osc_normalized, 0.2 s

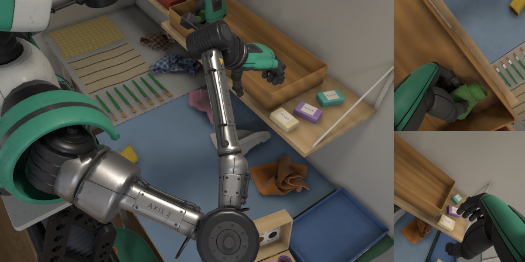R 440 -202 540, 18 -1 -98, 98 0 18, 60, tips 15 9 124, 21 84 125, 4 84 125, -13 85 121, -27 87 109. L 597 238 420, 2 76 -65, -2 65 76, 17, tips 16 -31 123, 21 -63 125, 4 -64 124, -12 -60 122, -28 -62 109. Base. Camera -26 -653 1092, 38 55 -75, 83 -56 1

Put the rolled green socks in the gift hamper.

[0.000, 0.000, 0.000, 0.000, 0.000, 0.000, -0.25, 0.000, 0.000, 0.000, 0.000, 0.000, 0.000, 0.000, 0.000, 0.000, 0.000, 0.000, 0.000, 0.000, 0.000, 0.000, -0.001, -0.008, -0.014, -0.068, 0.002, 0.000, 0.95, 0.000, 0.000, 0.000, 0.000, 0.000, 0.000, 0.000, 0.000, 0.000, 0.000, 0.000, 0.000, 0.000, 0.000, 0.000, 0.000, 0.000, 0.000]
